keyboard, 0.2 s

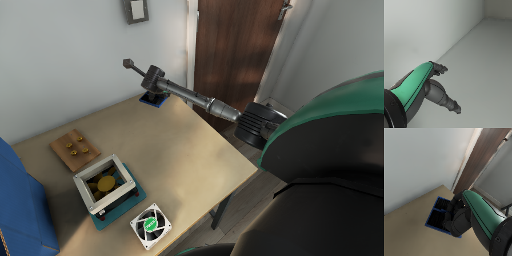R -136 499 609, -34 93 16, 43 0 90, 0, tips 18 37 105, 19 54 107, 7 45 65, -10 42 58, -22 41 53. L -579 -175 -56, -56 -15 81, 77 27 58, 96, tips 15 12 123, 21 -106 124, 4 -106 125, -13 -107 122, -28 -104 102. Base. Head -39 46. Camera 568, 3 75 66, 100 -4 0

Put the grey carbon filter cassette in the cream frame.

R> a10 r20 s42 q8 thumb 1 2 0 index 0 -2 -1 middle 0 0 -1 ring -1 1 -1 little 0 1 -2
